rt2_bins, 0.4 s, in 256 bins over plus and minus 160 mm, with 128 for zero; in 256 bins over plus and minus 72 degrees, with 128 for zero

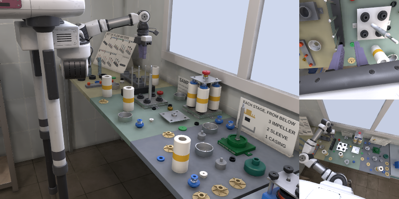R 700 262 249, 0 -1 -100, 15 -99 1, 24. Base. Camera -38 -1109 588, 47 80 -36, 87 -49 4

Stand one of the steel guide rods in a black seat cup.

0 130 159 102 129 128 143 199 128 128 128
